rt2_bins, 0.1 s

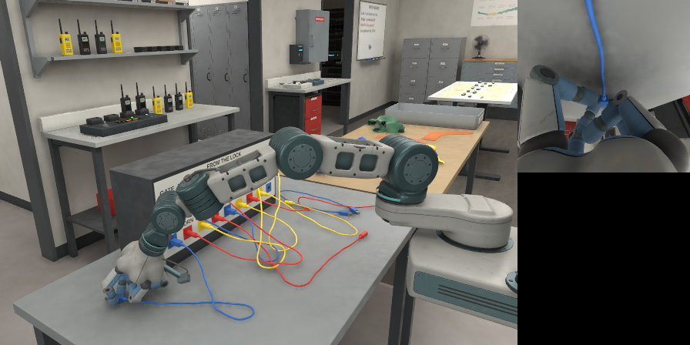R 706 483 10, 47 21 -86, 27 89 36, 26, tips 0 -25 127, -23 0 98, 0 21 157, -20 0 157. Base. Camera -8 963 571, 54 -78 -31, -83 -56 -2

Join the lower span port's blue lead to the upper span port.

0 128 128 131 128 128 128 237 128 128 128 128 128 128 128 128 128 128 128 128 128 128 128
